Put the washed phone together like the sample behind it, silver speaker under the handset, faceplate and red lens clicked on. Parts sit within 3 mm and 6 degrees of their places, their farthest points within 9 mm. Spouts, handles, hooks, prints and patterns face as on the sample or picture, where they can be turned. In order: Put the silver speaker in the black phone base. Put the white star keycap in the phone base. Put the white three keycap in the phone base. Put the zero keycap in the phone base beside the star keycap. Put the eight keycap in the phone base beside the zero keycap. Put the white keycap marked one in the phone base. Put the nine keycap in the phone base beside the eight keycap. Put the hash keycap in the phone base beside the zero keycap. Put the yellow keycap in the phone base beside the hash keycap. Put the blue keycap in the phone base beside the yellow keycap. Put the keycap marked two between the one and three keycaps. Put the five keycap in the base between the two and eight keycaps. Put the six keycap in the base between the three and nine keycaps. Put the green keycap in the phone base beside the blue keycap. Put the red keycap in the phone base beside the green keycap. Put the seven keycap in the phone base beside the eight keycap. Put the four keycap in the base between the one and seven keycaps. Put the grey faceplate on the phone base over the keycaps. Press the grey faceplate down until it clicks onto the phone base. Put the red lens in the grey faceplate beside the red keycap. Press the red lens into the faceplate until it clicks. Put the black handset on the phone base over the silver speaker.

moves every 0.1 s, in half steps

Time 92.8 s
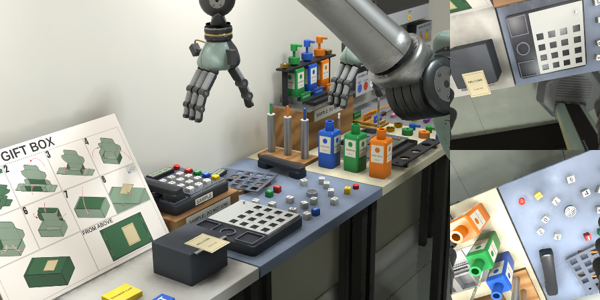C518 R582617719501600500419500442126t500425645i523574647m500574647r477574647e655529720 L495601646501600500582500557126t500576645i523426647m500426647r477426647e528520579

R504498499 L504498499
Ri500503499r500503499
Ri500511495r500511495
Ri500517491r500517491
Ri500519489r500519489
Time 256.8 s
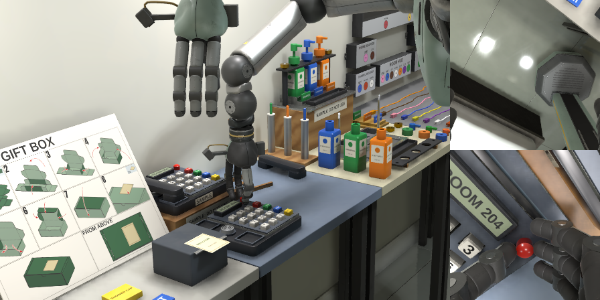C518 R506669683500600501470499596015t500483645i523514647m500515647r477514647e552558725 L490564527501600500517500599126t500576645i523426647m500426647r477426647e561482502

Rt500502499i500499500m500497499r500499500
hold
hold
hold
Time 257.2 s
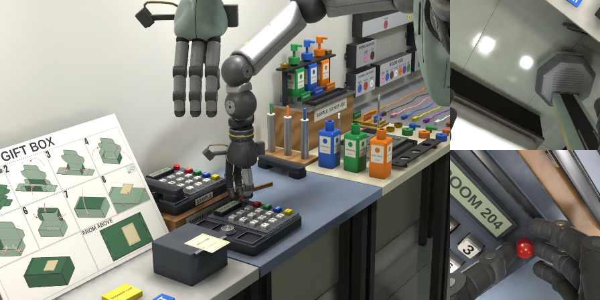C518 R506669683500600501470499596014t500483645i523513647m500515647r477514647e552558725 L490564527501600500517500599126t500576645i523426647m500426647r477426647e561482502

R502496500
R502494500
R502492501
hold
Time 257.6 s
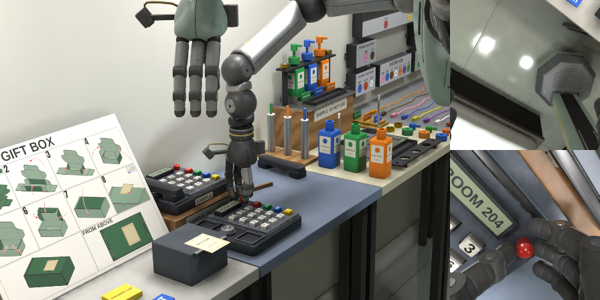C518 R506668683500600501470499596014t500483645i523513647m500515647r477513647e552557725 L490564527501600500517500599126t500576645i523426647m500426647r477426647e561482502

hold
hold
R502498500t500503499i500499499
R502496500
R502490500t500504499m500496499
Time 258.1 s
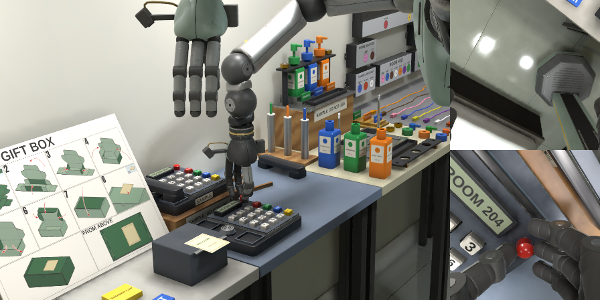C518 R506667683500600501470499596014t500484645i523512646m500515647r477513647e552557725 L490564527501600500517500599126t500576645i523426647m500426647r477426647e561482502

R502486500
R502482501t500503499
R502482501
R502488501
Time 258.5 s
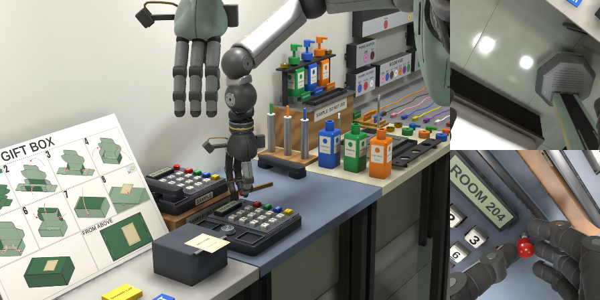C518 R506664683500600501470499596013t500484645i523512646m500516647r477513647e552555726 L490564527501600500517500599126t500576645i523426647m500426647r477426647e561482502

hold
R502498500
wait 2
R502502500507500502500
R501504498513500503500
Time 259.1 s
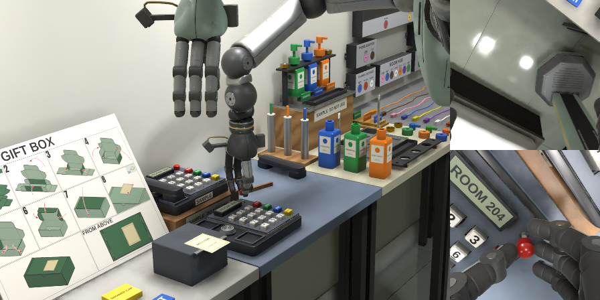C518 R506664683499600503471497596013t500484645i523512646m500516647r477513647e552555726 L490564527501600500517500599126t500576645i523426647m500426647r477426647e561482502

R501508498
R502512500502500501500
R502512501
R502510501
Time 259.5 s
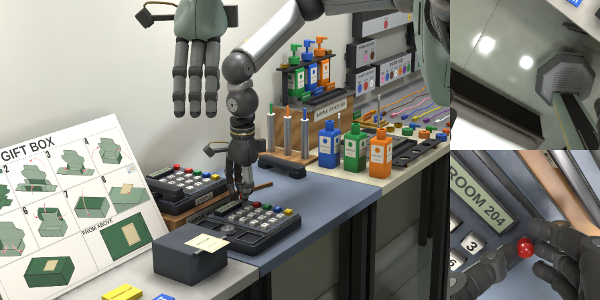C518 R506666683498600507471493595013t500484645i523512646m500516647r477513647e550556723 L490564527501600500517500599126t500576645i523426647m500426647r477426647e561482502

R502510501
R502508500
R502506500
hold
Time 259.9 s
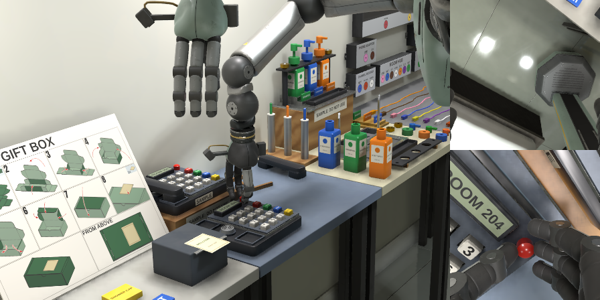C518 R505669683498600507471493595013t500484645i523512646m500516647r477513647e550557723 L490564527501600500517500599126t500576645i523426647m500426647r477426647e561482502

hold
hold
Rt500501500m500497499
Rt500499500m500499500
Ri500501500m500501500r500501500
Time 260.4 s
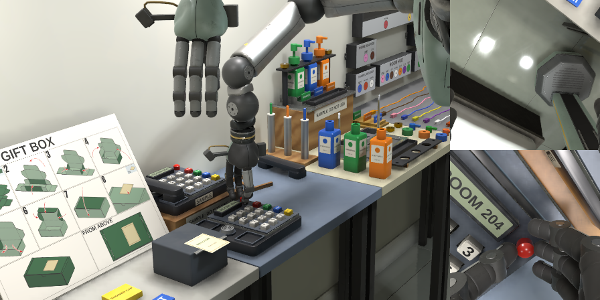C518 R506669683498600507471493595014t500484645i523512646m500516647r477513647e550558723 L490564527501600500517500599126t500576645i523426647m500426647r477426647e561482502

Rt500499500
Rt500499500i500502500m500502500r500502500
R502496501t500499500i500502500m500502500r500502500
R502488501t500497500i500504500m500504500r500504500
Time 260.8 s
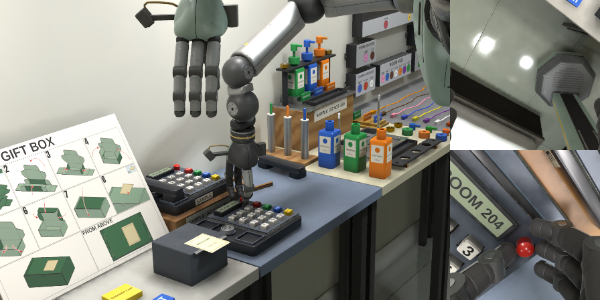C518 R506668683498600507471493595018t500482645i523514646m500518647r477515647e550557723 L490564527501600500517500599126t500576645i523426647m500426647r477426647e561482502

R501478504502500501500t500499500i500503501m500500499r500502500
R497470515509500504500t500497500i500505501m500502500r500504500
R496468526515500505500m500501500
R497484523513500503500i500503500m500501500
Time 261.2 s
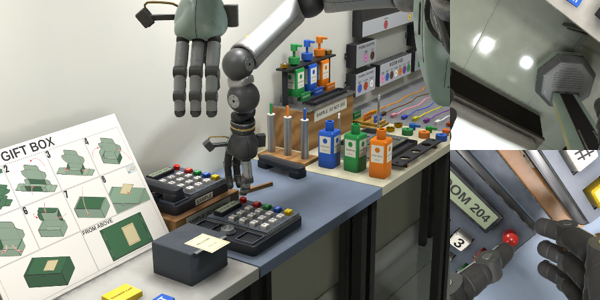C518 R505663686496599514471485595022t500480645i523518647m500519647r477519647e550554724 L490564527501600500517500599126t500576645i523426647m500426647r477426647e561482502

R497502515509500502500
R500510508
R501510504
R502512501
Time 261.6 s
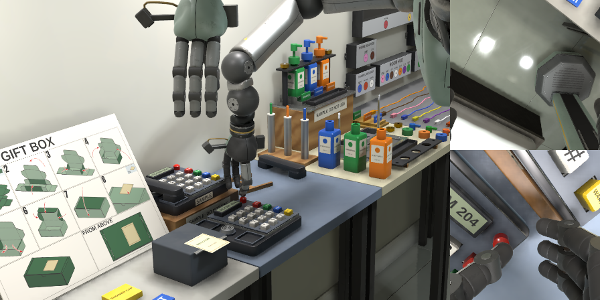C518 R504665688495599516471483594022t500479645i523519647m500520647r477520647e549555722 L490564527501600500517500599126t500576645i523426647m500426647r477426647e561482502

R502514501
R502518501
R503524503t500498501
R501530506t500496502
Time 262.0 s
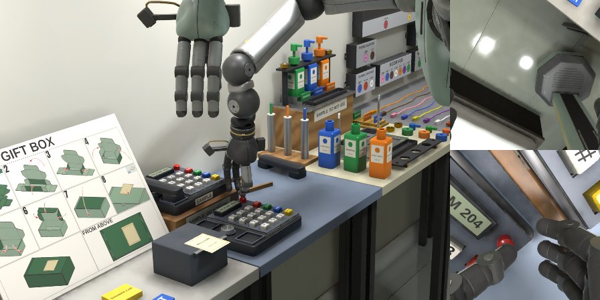C518 R504666687495599516471484594018t500484642i523519647m500520647r477520647e549556722 L491564526501600500517499599126t500576645i523426647m500426647r477426647e561482502

R502534508t500494503
R502534510t500491504
R501534512t500488506
Rt500486507
R501530514t500484508
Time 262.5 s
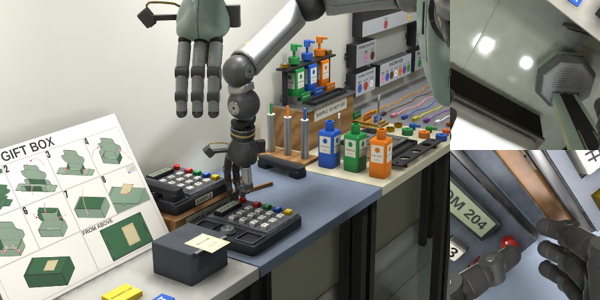C518 R504667686495599515470484594014t500487640i523519647m500520647r477520647e549556722 L491564526501600500517499599126t500576645i523426647m500426647r477426647e561482503

R501520514t500482509
R501508514t500480509
R501500512t500480508
R503494503t500481506
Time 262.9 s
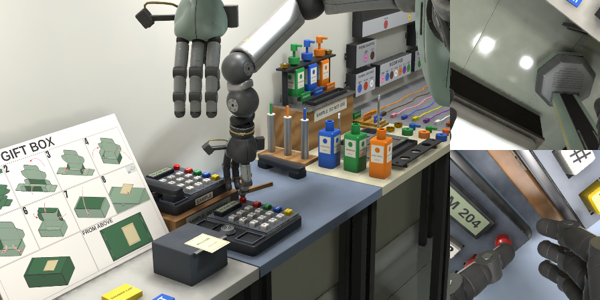C518 R504665687495599515471484594020t500481644i523519647m500520647r477520647e550555723 L490564527501600500517500599126t500576645i523426647m500426647r477426647e561482503

R508494490498500499500
R512496474489500498500
R512508474489500498500t500498500
R510518483493500498500t500509497
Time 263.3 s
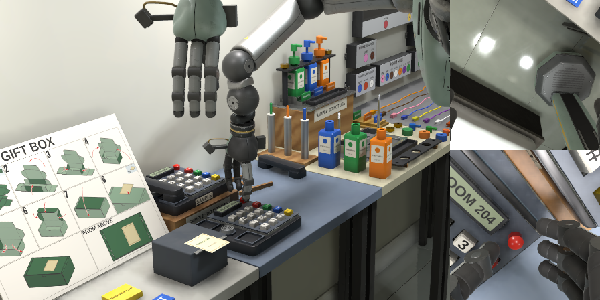C518 R505665684497599510470490595036t500466649i523519647m500520647r477520647e550555724 L490564527501600500517500599126t500576645i523426647m500426647r477426647e561482502

R506520492496500499500t500512496
R501514498t500514497i500498500m500497500r500498500
Rt500511498i500495500m500494500r500495500
R502502501t500508499
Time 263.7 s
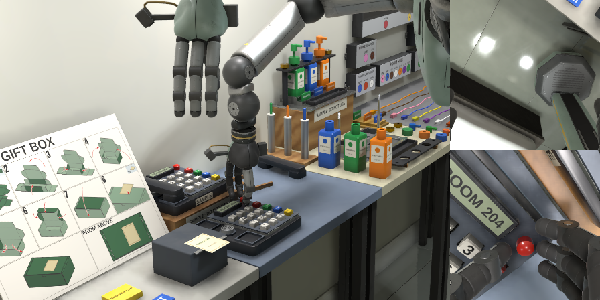C518 R506668683498600508470492595020t500479646i523518647m500517647r477518647e550558723 L490564527501600500517500599126t500576645i523426647m500426647r477426647e561482502

R502500501t500506499i500495500m500495499r500495500
Rt500503499i500499500m500498499r500499500
Ri500501500r500501500
hold
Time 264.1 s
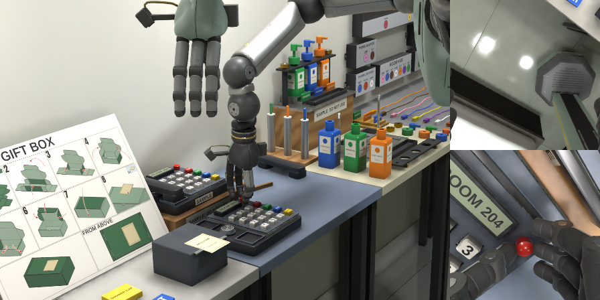C518 R506668683497600508470491595014t500484645i523514647m500515647r477515647e550558723 L490564527501600500517500599126t500576645i523426647m500426647r477426647e561482502

Rt500501500
hold
hold
R502496500
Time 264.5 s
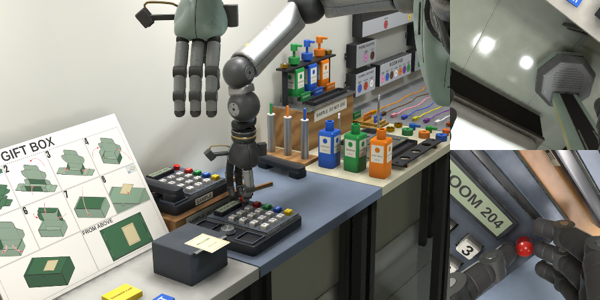C518 R506668683497600508470492595014t500483645i523516647m500515647r477516647e550558723 L490564527501600500517500599126t500576645i523426647m500426647r477426647e561482502

R502494500
R502492501
Rm500499500
hold
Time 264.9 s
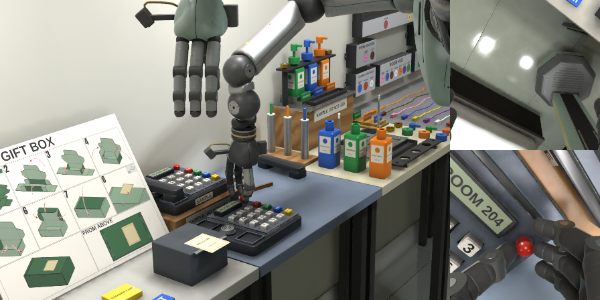C518 R506667683497600508470492595014t500483645i523516647m500515647r477516647e550557723 L490564527501600500517500599126t500576645i523426647m500426647r477426647e561482502

hold
R502498500t500502499i500499500m500497499r500499500
R502496500t500503499
R502490500t500504499i500498500m500496499r500498500
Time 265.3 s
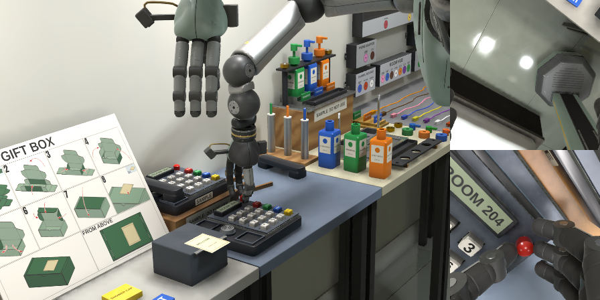C518 R506667683497600508470492595014t500484645i523515647m500515647r477515647e550557723 L490564527501600500517500599126t500576645i523426647m500426647r477426647e561482502

R502486501t500503499
R502482501m500496499r500498499
R502482501t500503499
R502488500i500499499
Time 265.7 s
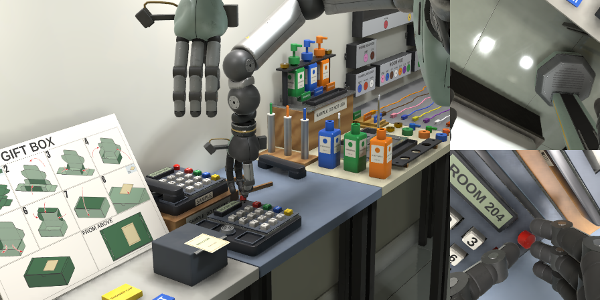C518 R506664683497600508470491595008t500486644i523514647m500512646r477513646e551555724 L490564527501600500517500599126t500576645i523426647m500426647r477426647e561482502

Rt500500501i500499500m500500501r500500501
Rt500501500m500500501r500501500
Rt500502500i500499500m500499500r500499500
R502500501498500499500t500501500i500499500m500498500r500499500
R501500504491500498500t500504500i500496500m500495499r500496500
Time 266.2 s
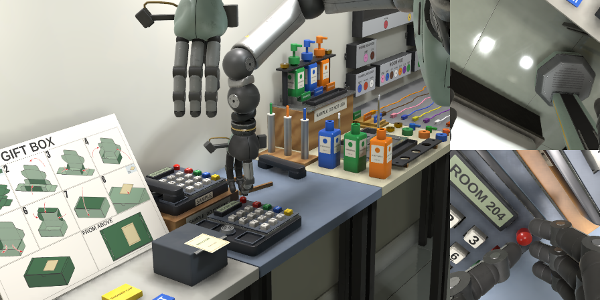C518 R506664683498600508470492595006t500488644i523513646m500511647r477513646e551555724 L490564527501600500517500599126t500576645i523426647m500426647r477426647e561482502

R499502504485500495500i500496500m500495500
R501504504487500497500t500504500i500495500m500495500r500496500
R502506501t500504500i500495500m500496500r500496500
R502506500t500504500i500495500r500496500
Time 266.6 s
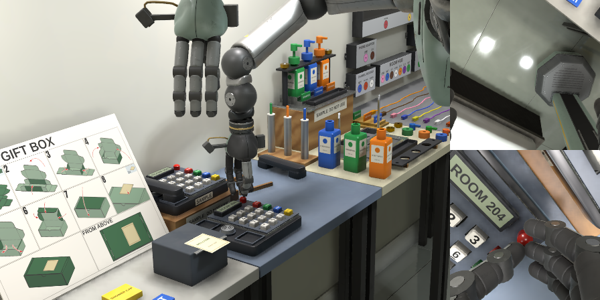C518 R506664683500600500470500595000t500491645i523508646m500507647r477509646e553556727 L490564527501600500517500599126t500576645i523426647m500426647r477426647e561482502

R502504500r500496500
R502506500t500502499i500499500r500499500
R502508501t500504499i500499500m500496499r500499500
R502508501t500504498i500499499
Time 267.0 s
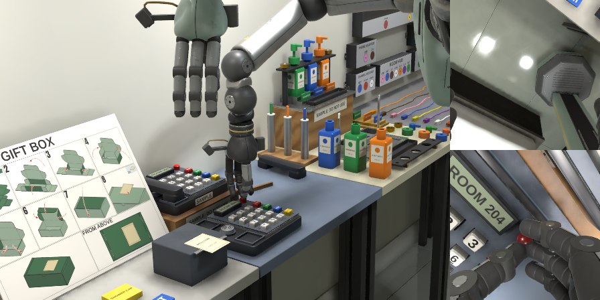C518 R505666683500600500470500596000t500492645i523505647m500507647r477506646e553557726 L490564527501600500517500599126t500576645i523426647m500426647r477426647e561482502

R504510499
R504510499t500505498i500498499m500493498r500499499
R504512501
hold
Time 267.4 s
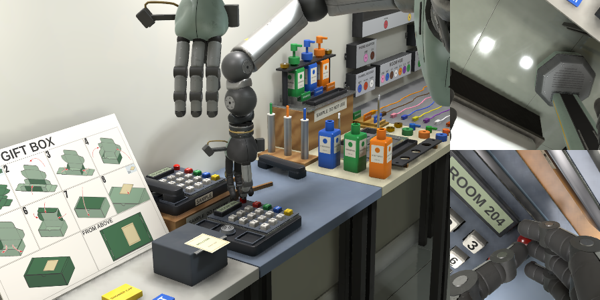C518 R505667683499600500470500595000t500494644i523503646m500509649r477505646e553557726 L490564527501600500517499599126t500576645i523426647m500426647r477426647e561482502

hold
R504516501
R504522501
R505524503
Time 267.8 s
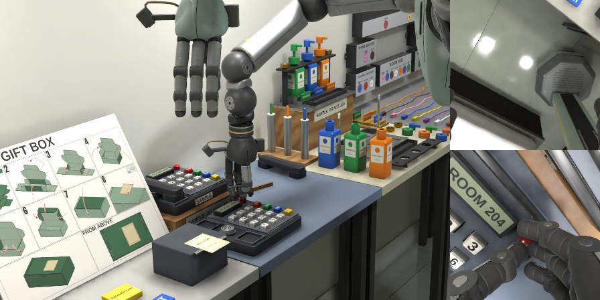C518 R505667683499600500470500595000t500494644i523503645m500510649r477505645e553557726 L491564527501600500517499599126t500576645i523426647m500426647r477426647e561482502

R505526503
R505528503
hold
hold
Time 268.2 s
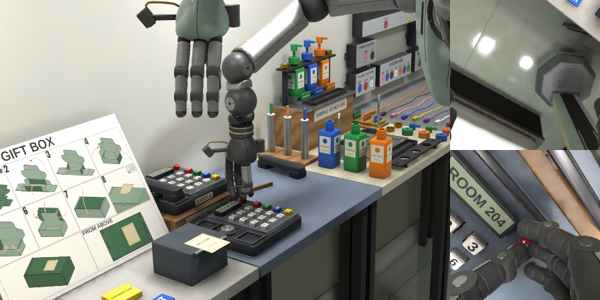C518 R505667683499600500470500595000t500494644i523503645m500510648r477505645e552558725 L491564526501600500517499599126t500576645i523426647m500426647r477426647e561482502

R505516503
R505506503
R505498503
R505492503m500492497
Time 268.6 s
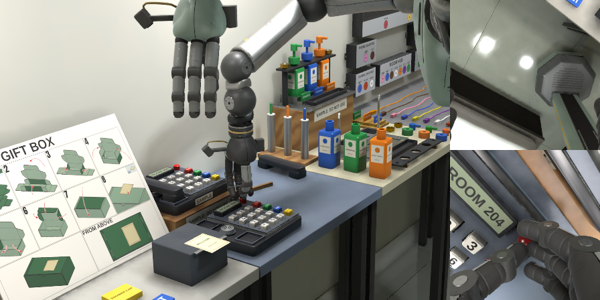C518 R505667683500600500470500595000t500493644i523503645m500509649r477505645e553557726 L490564527501600500517500599126t500576645i523426647m500426647r477426647e561482502

R504490501t500500499i500504501m500497498r500503501
Rt500491500i500511501m500505498r500510501
Rt500485501i500516501m500507498r500514501
Rm500509499
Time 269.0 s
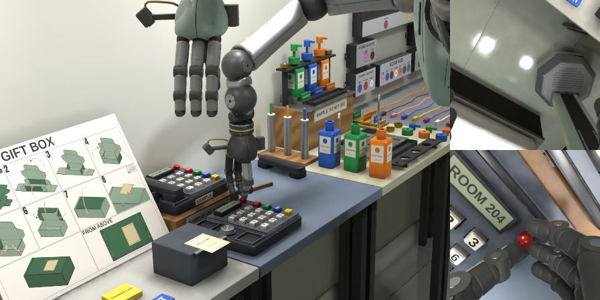C518 R506666683500600500470500595005t500488644i523511646m500511647r477512646e553556726 L490564527501600500517500599126t500576645i523426647m500426647r477426647e561482502

R502502501m500509500
R502504500
R502506500m500503500
R502508501i500501500
